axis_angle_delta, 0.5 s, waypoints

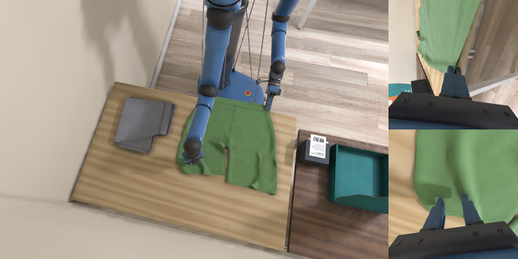R 439 -572 40, 5 -5 -100, 16 99 -4, 36. L 391 -53 13, 62 -60 -50, -36 35 -86, 3. Base. Camera 679 -681 1280, -29 15 -94, 51 86 -2

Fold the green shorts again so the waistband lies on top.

right position: -0.3 -0.1 -2.6; rotation: 0.42 0.49 0.77 6.2
left position: 0.0 0.0 0.0; gripper: 0.3
base: 0.0 0.0 0.0
